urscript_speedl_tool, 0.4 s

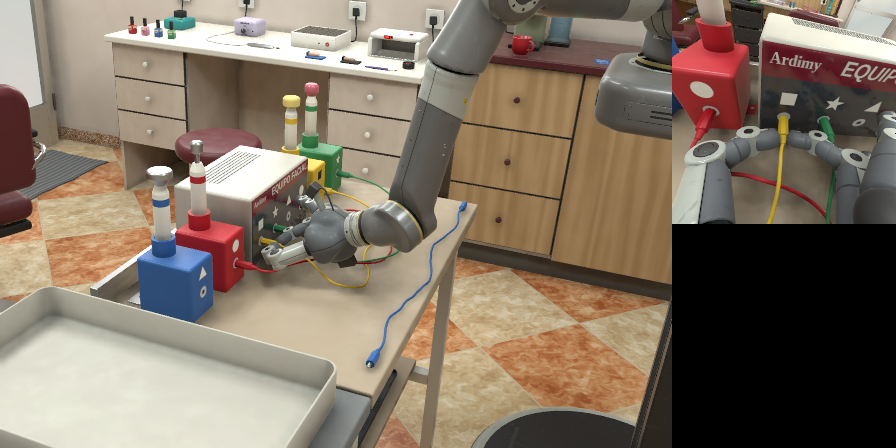R -85 609 1206, -80 42 43, 42 -13 90, 7, tips 0 -17 157, 30 120 161, 0 13 159, -30 117 164. Camera 651, 2 42 91, 100 -5 0

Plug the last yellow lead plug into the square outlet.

speedl(in_tool([0.003, 0.001, 0.005, 0.00, 0.00, 0.00]), a=5)
rq_move(255)
set_thumb([0.000, 0.003, -0.002])
set_index([0.000, -0.017, 0.012])
set_middle([0.000, -0.007, -0.006])
set_ring([0.000, -0.003, 0.003])
